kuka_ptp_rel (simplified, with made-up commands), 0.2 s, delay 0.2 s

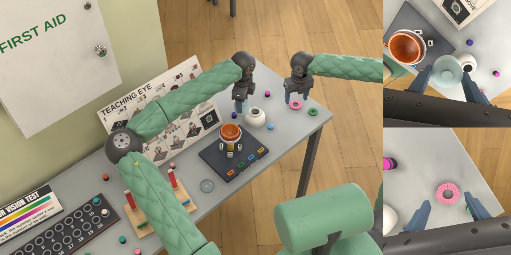R joints 116 58 -122 103 -79 78 -130, 770 -398 46, 0 0 -100, -17 -99 0, 69. L joints 105 16 -91 94 104 -92 -56, 737 -126 186, 0 0 -100, 72 -69 0, 60. Torso joints 485. Base. Camera -231 373 1418, 60 -18 -78, -38 -92 -8

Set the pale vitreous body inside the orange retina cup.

R: PTP_REL {A1 0.03, A2 0.01, A3 0.02, A4 -0.07, A5 0.07, A6 0.05, A7 -0.08}
L: PTP_REL {A1 0.99, A2 3.23, A3 0.58, A4 3.94, A5 1.40, A6 -0.82, A7 2.08}
L: GRIP(51.7)
SET_torso({t1 -1.1})
